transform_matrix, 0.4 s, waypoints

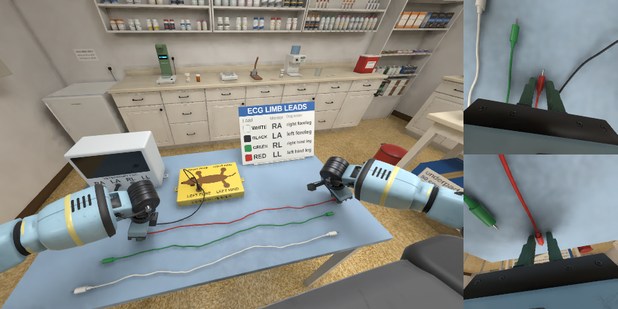R 437 -546 15, -2 -47 -88, 100 -4 0, 23. L 475 233 15, 2 36 -93, 100 -6 0, 23. Base. Camera 159 -20 572, 75 -18 -63, -24 -97 0
right matrix: 0.039 0.999 -0.021 0.437 0.883 -0.044 -0.468 -0.546 -0.469 0.000 -0.883 0.015; gripper: 0.023
left matrix: 0.057 0.998 0.021 0.475 0.931 -0.060 0.361 0.233 0.361 -0.001 -0.932 0.015; gripper: 0.023
base: 0.000 0.000 0.000

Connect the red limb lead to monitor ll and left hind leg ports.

right matrix: 0.037 0.999 -0.023 0.437 0.883 -0.043 -0.467 -0.547 -0.468 -0.003 -0.884 0.014; gripper: 0.000
left matrix: 0.058 0.998 0.019 0.475 0.931 -0.061 0.361 0.232 0.361 -0.003 -0.933 0.013; gripper: 0.000
